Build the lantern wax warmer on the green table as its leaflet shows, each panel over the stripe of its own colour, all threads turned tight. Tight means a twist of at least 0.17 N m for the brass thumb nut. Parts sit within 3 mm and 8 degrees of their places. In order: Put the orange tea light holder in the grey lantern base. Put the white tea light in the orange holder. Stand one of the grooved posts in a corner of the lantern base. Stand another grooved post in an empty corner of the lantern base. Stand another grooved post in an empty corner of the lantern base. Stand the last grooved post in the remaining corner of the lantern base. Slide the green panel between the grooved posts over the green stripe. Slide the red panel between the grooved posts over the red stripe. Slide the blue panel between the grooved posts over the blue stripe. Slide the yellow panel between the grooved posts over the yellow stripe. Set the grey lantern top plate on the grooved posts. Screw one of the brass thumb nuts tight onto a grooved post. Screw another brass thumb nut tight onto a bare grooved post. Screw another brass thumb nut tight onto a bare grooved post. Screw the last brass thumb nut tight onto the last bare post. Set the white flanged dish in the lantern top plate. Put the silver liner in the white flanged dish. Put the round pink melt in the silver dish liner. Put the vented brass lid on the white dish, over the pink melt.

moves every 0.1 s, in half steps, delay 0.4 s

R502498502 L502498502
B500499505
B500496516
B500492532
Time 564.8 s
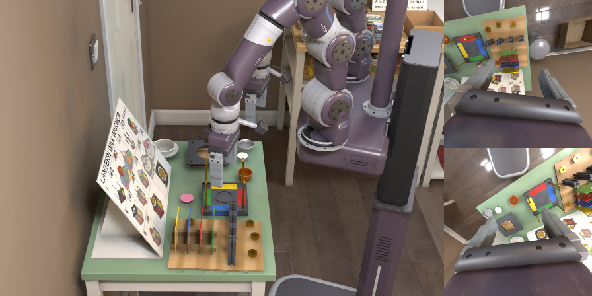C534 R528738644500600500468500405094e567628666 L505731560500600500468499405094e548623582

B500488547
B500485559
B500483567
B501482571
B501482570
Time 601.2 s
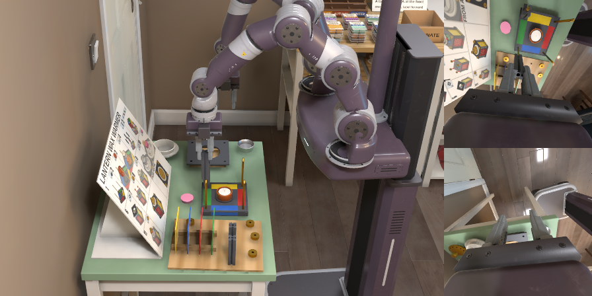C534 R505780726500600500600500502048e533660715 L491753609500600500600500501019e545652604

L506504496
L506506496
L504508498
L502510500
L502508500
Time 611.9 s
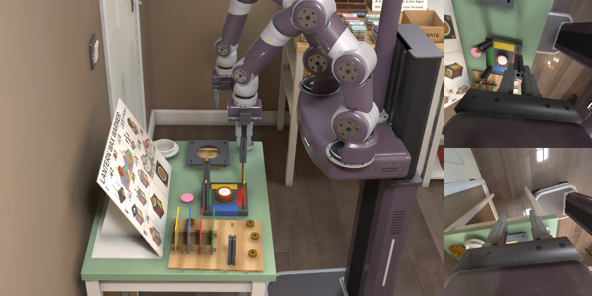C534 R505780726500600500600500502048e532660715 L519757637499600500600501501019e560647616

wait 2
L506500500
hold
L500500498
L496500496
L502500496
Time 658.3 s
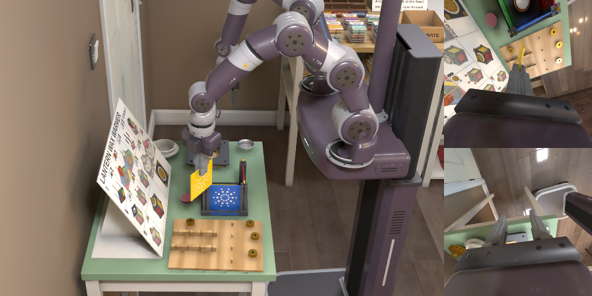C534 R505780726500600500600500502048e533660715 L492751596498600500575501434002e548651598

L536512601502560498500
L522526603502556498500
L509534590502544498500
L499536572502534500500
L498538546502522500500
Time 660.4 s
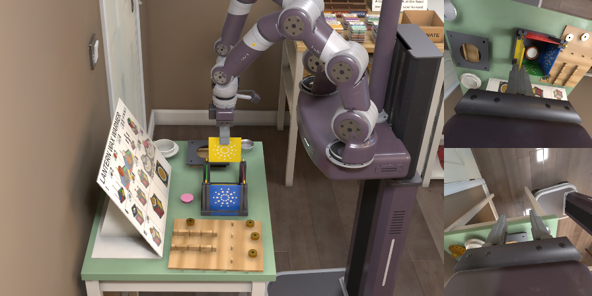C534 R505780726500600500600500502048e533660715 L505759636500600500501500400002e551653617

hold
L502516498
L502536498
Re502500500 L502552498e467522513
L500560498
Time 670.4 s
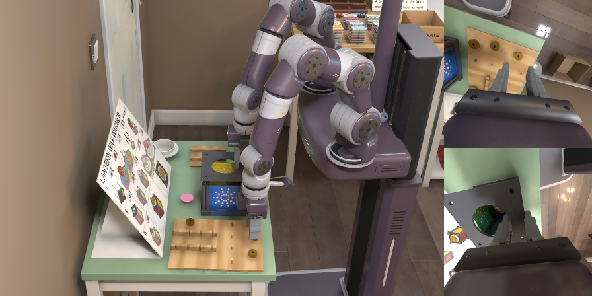C534 R520771622500600500600500501030e547658655 L525780562499600500512500401037e549659577

R500506502
R500506502
R502506502
R502506502
R502506502
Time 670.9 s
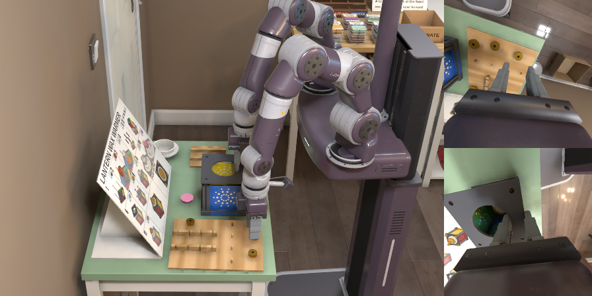C534 R520773622500600500600500501030e546660654 L525780562500600500512500401037e549659577

R502506502
R502506504
R502506504
hold
R502496502
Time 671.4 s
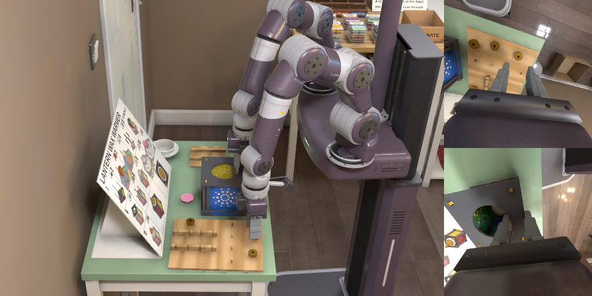C534 R520775622500600500600500501030e545661653 L525780562500600500512500401037e549659577

hold
hold
hold
hold
hold
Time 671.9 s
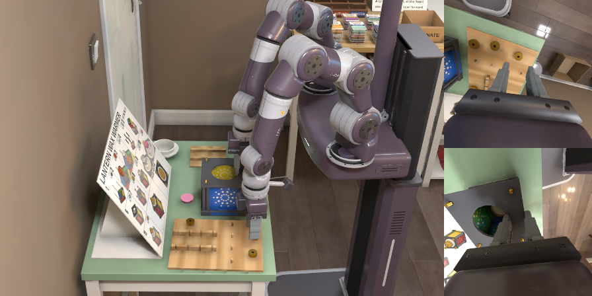C534 R520776622500600500600500501030e545661652 L525780562500600500512500401037e549659577

R500498502500500500513
hold
R502500502
hold
hold
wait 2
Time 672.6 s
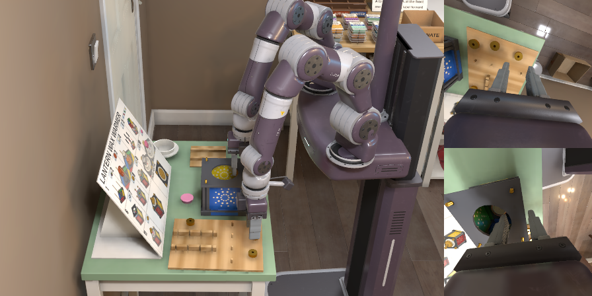C534 R520776622500600500600500501043e545662652 L525780562500600500512500401037e549659577

hold
R502498504
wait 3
R502480502 L501500514500492500500
R500464504500498500540 L501504530500480500500
R489460516500494500540 L500506544500466500500
R473464529500490500529 L500508552500454500500
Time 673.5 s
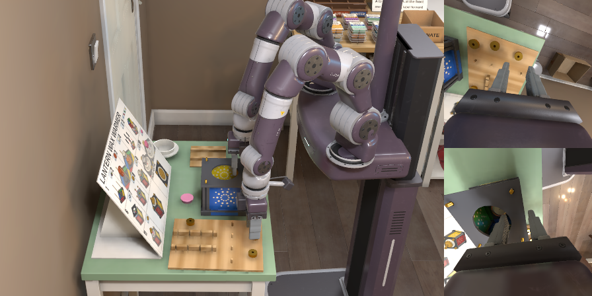C534 R520776622500600500600500501043e545661652 L525780562500600500512500401037e549659577

R452472548500486500500 L500510556500446500500
R436480564500482500500 L500510556500444500500
R425484575500476500500 L500510554500442500500
R419490583500470502500 L502508554500442502500
R415504585502466502500 L502508552500446502500
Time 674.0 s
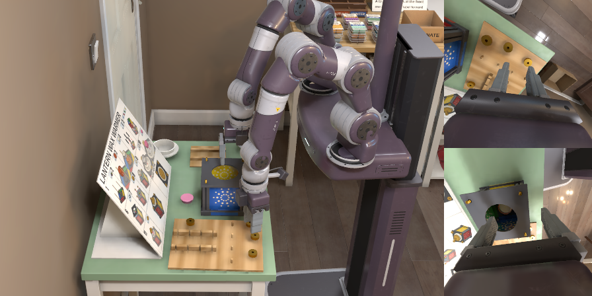C534 R514767628500600500600500508092e545656659 L524783573500600500544500410037e547660583

R417516585502466502500 L500508546502454500500
R417530583502466502500 L500512540502460500500
R419540581500466502500 L501516534500468502500
R421544579500466502500 L501522526500476502500
R421546579502466502500 L501526516502484500500
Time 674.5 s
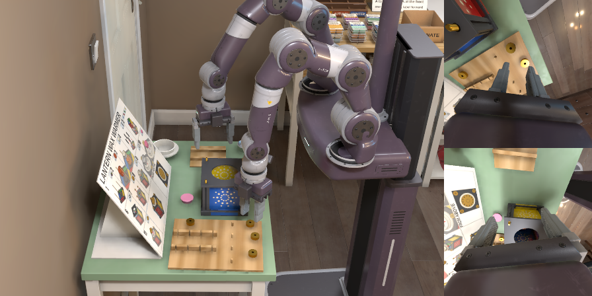C534 R492767649500600500594500535092e534658671 L524786587500600499582500442037e543661591

R419548579502468502500 L502516506
R419548579502470504500 L502504502
R425544575500474504500
R433540567500478504500
R448532552502484502500
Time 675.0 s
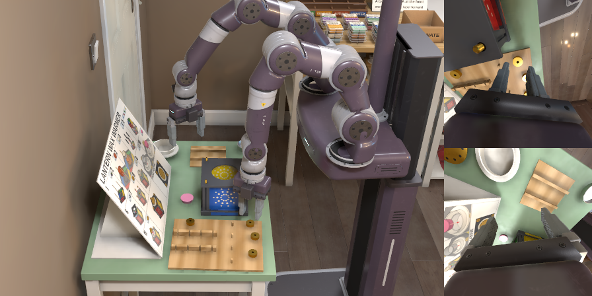C534 R470778670501600500579499562092e518672681 L524791592500600500591500460037e539666594

R465520535502492502500
R483510515
hold
hold
hold
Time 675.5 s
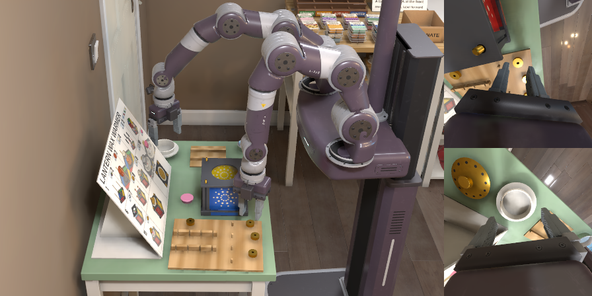C534 R455788686501600500567500574092e508686690 L524791593500600500591500459037e540666594

hold
hold
hold
R502498498
hold
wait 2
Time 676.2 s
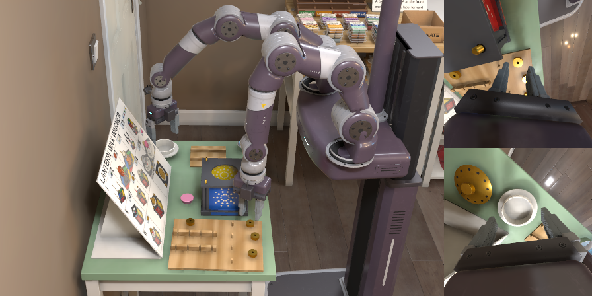C534 R454788687500600500567500574092e508687690 L524791593500600500591500459037e540666594

L502518502
L502538506498498500500
L502544504
L502538502
L502522500
hold
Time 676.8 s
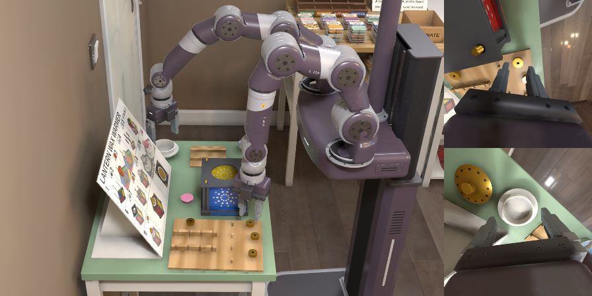C534 R454788686499600500567500574092e508687690 L524794593500600500591500459037e537669594

L502498500500500500500
L502498500500500500481
hold
hold
hold
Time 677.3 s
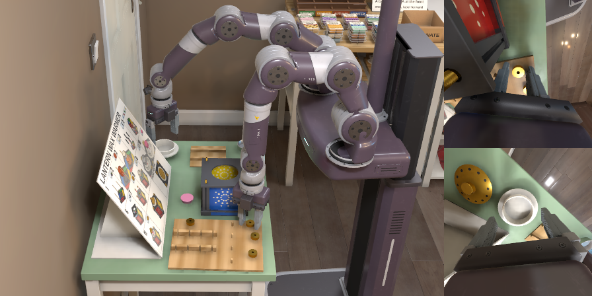C534 R454788686499600500567500574092e508687690 L524801593500600499592500460037e536675595

hold
L502500500500500500492
hold
L502498500
hold
L502496500
L502478500500496500500
Re498504500 L500456504500490500500e508460502
L494426512500474500500
L487404518500458500500
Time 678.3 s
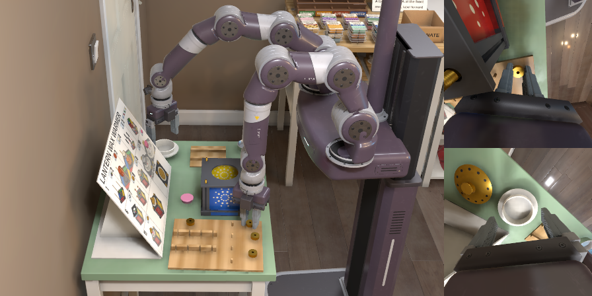C534 R454788686500600500567500574092e508687690 L524801593500600499592500460023e536674595

L485394523500446500500
L483396525500440500500
L481404529500440498500
L477414533502442498500
L464428547502442498500
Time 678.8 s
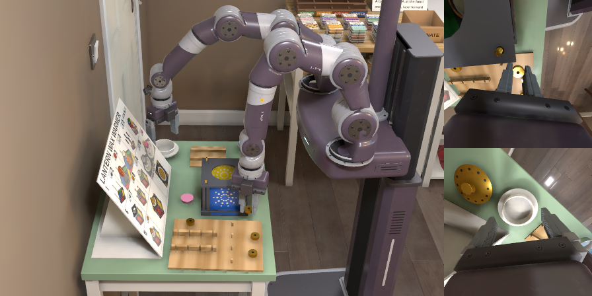C534 R454788686500600500567500574092e508687690 L522783596499600499598501482023e546658598

L454442562500442500500
L441470578500448500500
L433496589502456500500
L428516593502472500500
L430526591
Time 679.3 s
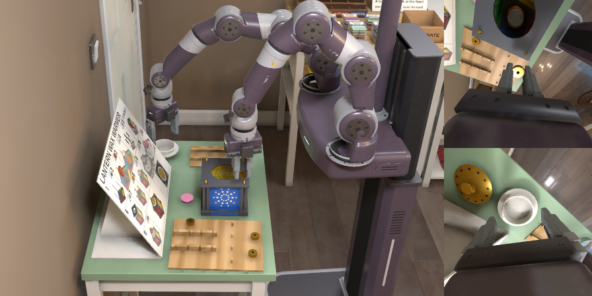C534 R454788686500600500567500574092e508687690 L515760606500600499593500536023e557647604

L441532580
L454534562
L470534539
L485534519
L496524508
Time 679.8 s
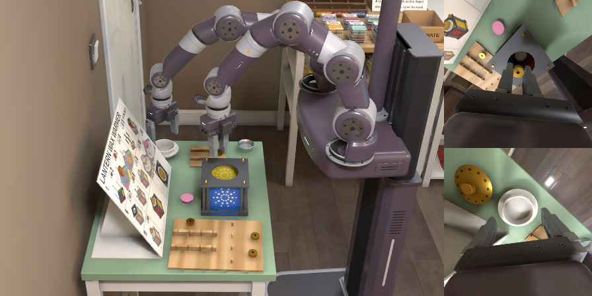C534 R454788686499600500567500574092e508687690 L497762629501600499580500559023e543657616

hold
hold
hold
hold
hold
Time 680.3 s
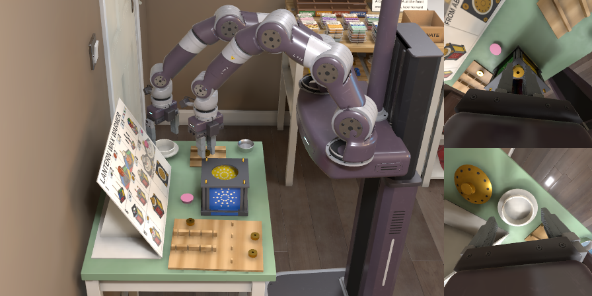C534 R454788686500600500567500574092e508687690 L491770637500600500581500559023e538663620

L502498498
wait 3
L504502498
L506506496
L506510498
L504508498
L502508500
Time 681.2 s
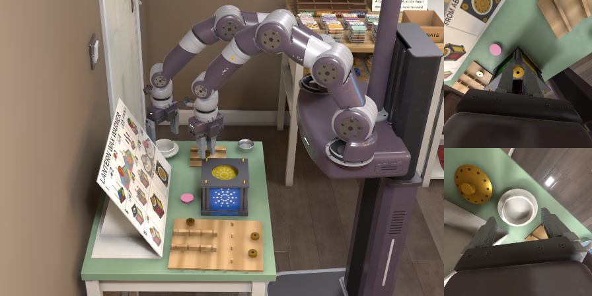C534 R454788686500600500567500574092e508687690 L491770637500600500581500559023e538663620

L504510498
L504510498
L504508498
L504498498
hold
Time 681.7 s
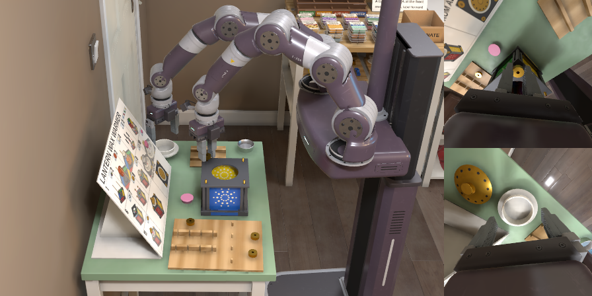C534 R454788687500600500567500574092e508687690 L492772636500600500581500559023e537664620

hold
hold
hold
hold
L504498498500542500500
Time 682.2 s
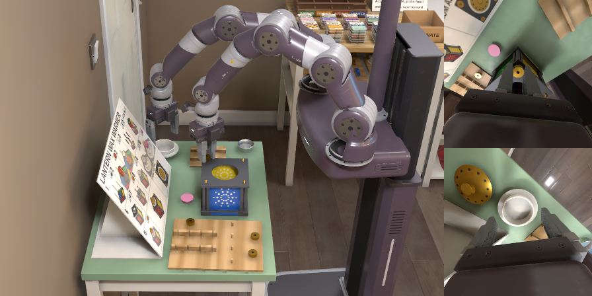C534 R454788687500600500567500574092e508687690 L492773636500600500581500559023e537665620

L504498498500586500500
L504498500500604500500
L504498500500606498504
L504498500500606498500
L504498500500606498500
L506498500500606498500
L506498500500606498500
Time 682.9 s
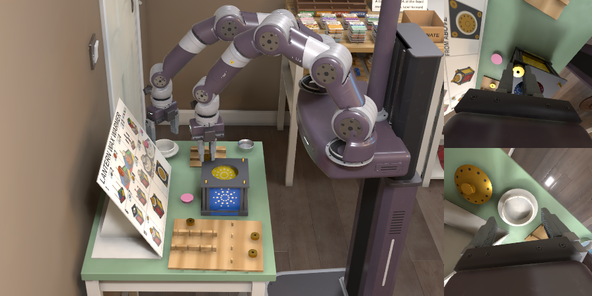C534 R454788686500600500567500574092e508687690 L492773636499600499600501504022e537665620

L506498500500604498500
L506498500500606498500
L506498498500606498500
L506498498500606498500
L508498498500606498500
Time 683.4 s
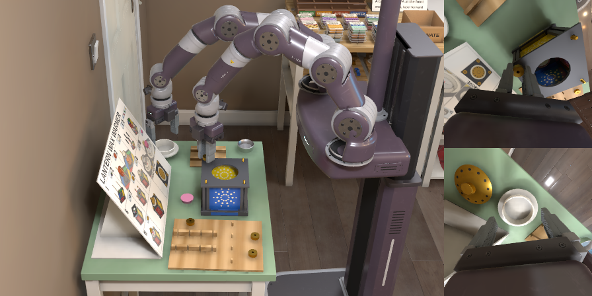C534 R454788686500600500567500574092e508687690 L491773636499600499559500419022e537665620

L508498498500606498500
L506498498498606498500
L506498496498604498500
L506498496500604498500
L506498496500604498500
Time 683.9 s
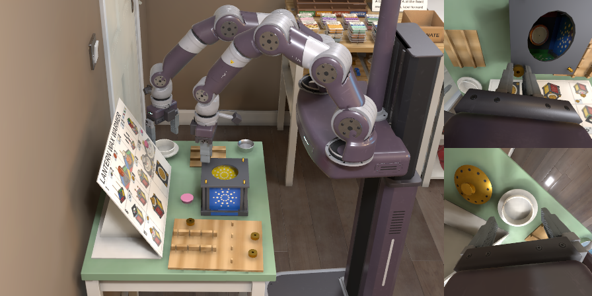C534 R454788687500600500567500574092e508687690 L491773637499600500465500406022e537664620

L506498496498606498500
L506498496498606498500
L506498496500606498500
L504498496500606498500
L504498496500606498500
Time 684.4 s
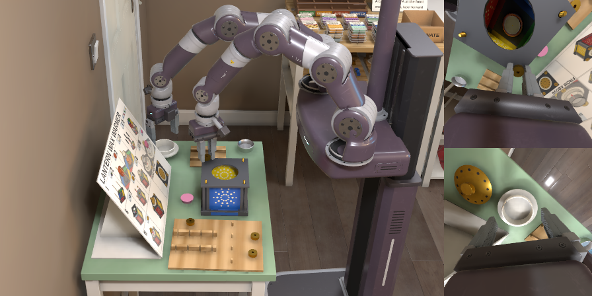C534 R454788687500600500567500574092e508687690 L492773637499600500403499476022e537665620

L504498496500604500500
L504498496500604500500
L504498496500604498500
L504498496500606498500
L504498498500600500500
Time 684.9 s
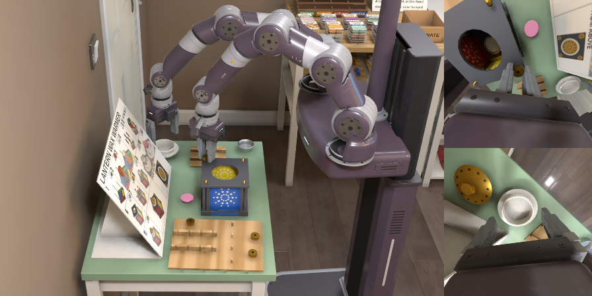C534 R454788687500600500567500574092e508687690 L492773637500600500426500568022e537665620

L502498498500562500500
hold
hold
L502498498500500500500
hold
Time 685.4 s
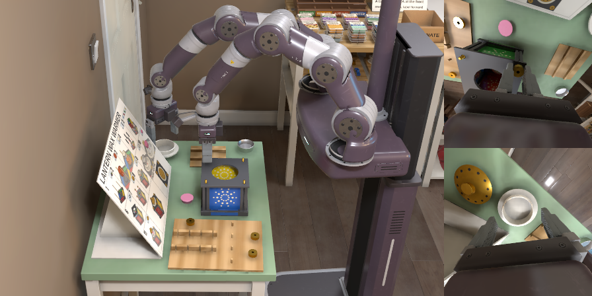C534 R454788686500600500567500574092e508687690 L492773636499600500509501600022e537665620

L502498498500500500510
hold
hold
hold
L502498500500492500500
L504498500500456500500
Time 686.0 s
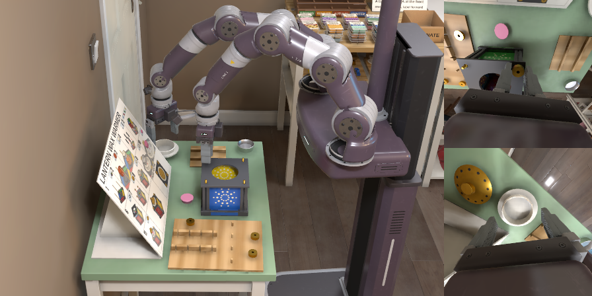C534 R454788687500600500567500574092e508687690 L492773636500600500513500599032e537665620

L504498498500418500500
L502498498500398500500
L502498498500394500500
L502498500498394500500
L502500500498394500500
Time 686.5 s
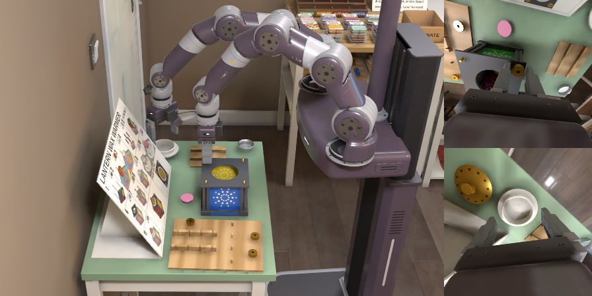C534 R454788687500600500567500574092e508687690 L492773636500600500482500598032e537665620

L502500500500396502500
L502498498500396502500
L502498498500394500500
L502498498500394500500
L502498500498394500500
